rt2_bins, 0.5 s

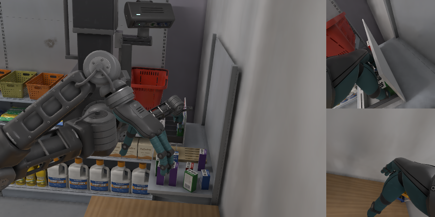R 174 -491 564, 1 0 -100, 87 -49 1, 96, tips 15 -12 123, 21 106 124, 4 106 125, -13 107 122. L 413 636 103, 14 -2 -99, -9 -100 1, 41, tips 15 -8 124, 15 -83 125, 6 -44 66, -10 -42 59. Base. Camera 152 -1132 953, 8 92 -38, 100 -6 7

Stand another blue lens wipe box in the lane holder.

0 128 128 128 128 128 128 0 128 128 128 128 128 128 128 128 128 128 128 128 122 110 155 128 127 128 151 128 127 128 128 128 128 128 128 132 128 129 131 128 128 128
